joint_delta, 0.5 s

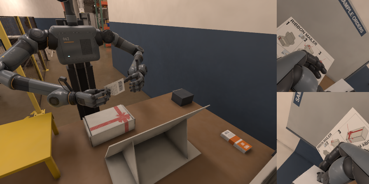R joints 45 53 -67 102 55 14 101, 604 23 259, -11 99 3, 99 11 -3, 0, tips 16 41 123, 24 52 125, 6 53 124, -13 48 121. L joints 9 65 -33 116 36 6 109, 580 151 263, 18 -98 -7, -98 -19 1, 40, tips 17 -18 123, 26 -76 124, 6 -75 125, -15 -75 121. Torso joints 673. Base. Camera 1132 -127 563, -74 46 -50, 52 86 2

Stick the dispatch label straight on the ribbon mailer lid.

R499500501501500499499500t503522490i499486494m500493496r500500500 L487389528512460410458485t500493500i500508500m500510500r500510500 B500500500
